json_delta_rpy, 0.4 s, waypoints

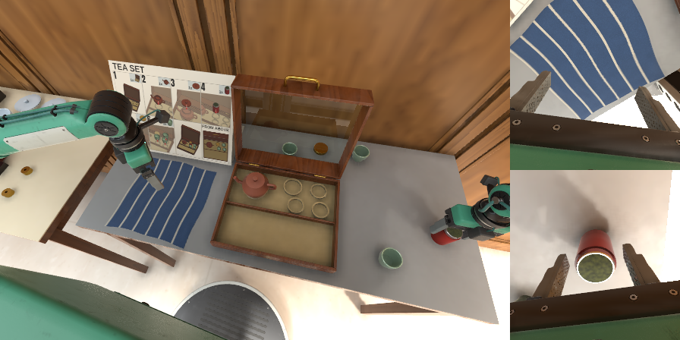R 547 -546 847, -1 1 -100, 11 -99 -1, 70. L 420 281 964, -1 -1 -100, -67 -74 1, 110. Base. Camera 193 -109 1507, 49 19 -85, 32 -95 -2

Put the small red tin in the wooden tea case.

{"right": {"position": {"x": -0.6, "y": -0.7, "z": -2.9}, "rotation": {"roll": 0.0, "pitch": -0.1, "yaw": 0.0}, "grip": 0.39}, "left": {"position": {"x": -0.2, "y": -0.2, "z": 0.1}, "rotation": {"roll": -0.1, "pitch": 0.0, "yaw": 0.0}}, "base": {"forward": 0.1, "left": 0.2, "turn_left": 0.0}}
